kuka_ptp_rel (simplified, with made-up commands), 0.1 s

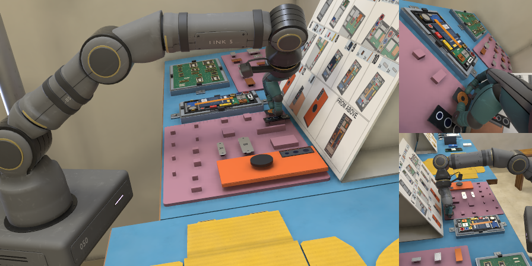R joints -13 49 3 47 33 89 -98, 526 220 9, 1 -3 -100, -35 94 -3, 11, tips 14 22 90, 15 55 91, 6 36 59. Torso joints 367. Base. Camera 667 -633 352, -32 86 -39, 95 28 -14

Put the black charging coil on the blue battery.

GRIP(9.7)
